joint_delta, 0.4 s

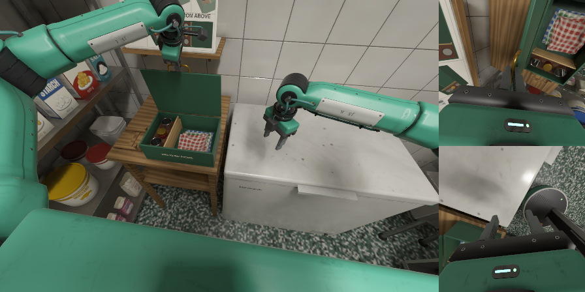R joints 86 36 -89 107 -94 90 126, 547 -125 191, -1 0 -100, -82 -58 1, 60. L joints 100 41 -87 92 -109 91 -38, 714 257 361, 43 18 -89, -90 1 -43, 7. Torso joints 720. Base. Head 9 52. Camera 131 12 654, 61 9 -79, 15 -99 0

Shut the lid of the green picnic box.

R500500500499500500500500 L499522502548501509521499 B500500500
